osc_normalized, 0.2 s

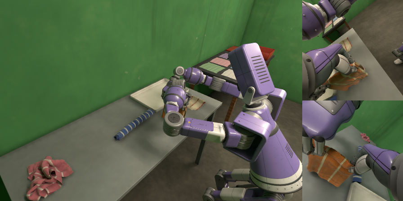R 604 29 995, 0 9 -100, -1 100 9, 0, tips 15 37 125, 21 51 126, 5 51 125, -13 47 121. L 472 21 995, 0 9 -100, -1 100 9, 0, tips 15 -37 125, 22 -50 126, 5 -52 126, -13 -47 121. Base. Camera 18 922 1702, 53 -64 -56, -75 -66 5

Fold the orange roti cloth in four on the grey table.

[0.002, -0.094, -0.044, 0.048, -0.002, 0.000, 0.99, 0.000, 0.000, 0.000, 0.000, 0.000, 0.000, 0.000, 0.000, 0.000, 0.000, 0.000, 0.000, 0.000, -0.091, -0.047, 0.044, -0.003, 0.000, 1.00, 0.000, 0.000, 0.000, 0.000, 0.000, 0.000, 0.000, 0.000, 0.000, 0.000, 0.000, 0.000, 0.000, 0.000, 0.000]
